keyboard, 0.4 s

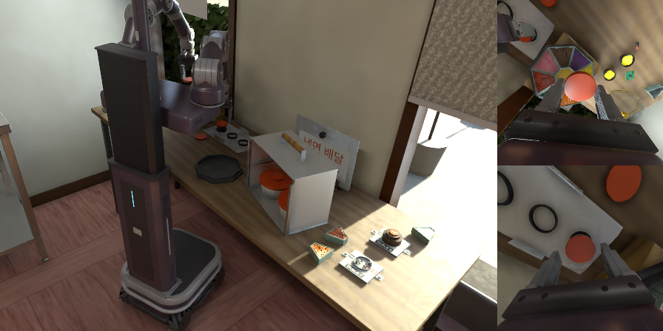R -101 878 1854, 0 100 -1, -100 0 7, 75. L -283 700 1976, 2 100 2, -95 1 31, 58. Base. Camera 946, 2 53 85, 100 -5 0

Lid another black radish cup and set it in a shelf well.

R> r11 q1 L> a41 f26 w16 i2 q10 l1 x10
